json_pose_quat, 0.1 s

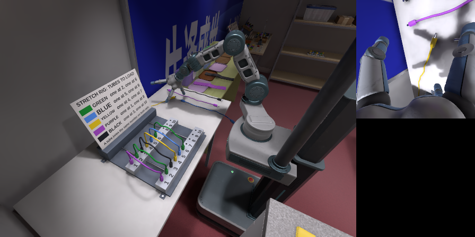R 678 -130 905, 60 -13 -79, -40 81 -44, 160, tips 0 -93 157, 124 0 139, 0 93 157, -123 0 139. Base. Camera 136 727 1515, 35 -66 -66, -88 -48 1
{"arm": {"position": [0.678, -0.130, 0.905], "rotation": [0.283, -0.266, 0.908, -0.157], "gripper": 0.160, "thumb": [0.000, -0.093, 0.157], "index": [0.124, 0.000, 0.139], "middle": [0.000, 0.093, 0.157], "ring": [-0.123, 0.000, 0.139]}, "base": [0.000, 0.000, 0.000]}

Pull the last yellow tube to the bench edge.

{"arm": {"position": [0.678, -0.132, 0.902], "rotation": [0.268, -0.282, 0.908, -0.152], "gripper": 0.144, "thumb": [0.000, -0.081, 0.157], "index": [0.124, 0.000, 0.138], "middle": [0.000, 0.081, 0.157], "ring": [-0.125, 0.000, 0.138]}}
